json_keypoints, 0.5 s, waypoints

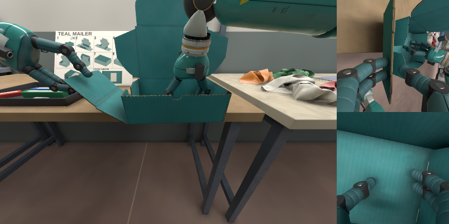R 521 -55 822, 29 3 -96, 27 -96 5, 55, tips 0 -36 145, 12 35 147, -12 37 147. L 472 212 905, 22 -80 -56, 1 -57 82, 16, tips 0 17 145, 12 -16 147, -12 -16 147. Base. Head 0 28. Camera 188 0 961, 88 0 -47, 0 -100 0
{"right": {"points": [486.3, -58.5, 936.6, 510.3, -18.8, 819.8, 530.8, -90.4, 823.5], "thumb": [0.0, -35.8, 145.2], "index": [11.5, 34.8, 147.0], "middle": [-11.5, 37.0, 146.5]}, "left": {"points": [445.3, 307.6, 972.1, 472.2, 201.4, 920.0, 471.8, 222.0, 890.3], "thumb": [0.0, 16.8, 145.3], "index": [11.5, -16.2, 146.8], "middle": [-11.5, -16.5, 146.6]}, "base": [0.0, 0.0, 0.000], "head": [0.000, 0.490]}

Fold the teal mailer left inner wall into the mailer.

{"right": {"points": [486.6, -56.7, 924.7, 508.7, -14.6, 806.4, 532.1, -97.3, 812.7], "thumb": [0.0, -46.0, 146.3], "index": [11.5, 35.1, 147.0], "middle": [-11.5, 39.0, 147.6]}, "left": {"points": [484.6, 207.6, 1000.7, 528.5, 100.9, 963.3, 528.2, 117.5, 932.2], "thumb": [0.0, 16.8, 145.4], "index": [11.5, -15.9, 146.2], "middle": [-11.5, -14.7, 146.6]}}
